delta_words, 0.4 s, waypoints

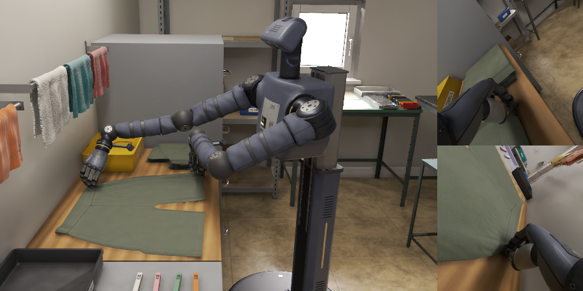R -492 717 1562, -33 94 -11, 2 -11 -99, 0, tips 17 47 120, 17 62 125, 4 60 124, -12 57 122, -27 59 110. L -63 717 1682, -1 100 0, 2 0 -100, 0, tips 9 -49 120, 21 -52 124, 5 -61 126, -13 -53 122, -28 -54 110. Base. Camera 731, 0 33 94, 100 -1 0

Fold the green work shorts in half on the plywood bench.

R left 1 down 4 away 1 tipaway 0t503525485i503476491m501491496r500499500l500499500 L down 5 tipaway 0t511472484i498518491m500514494r500501500l500500500 B500500500
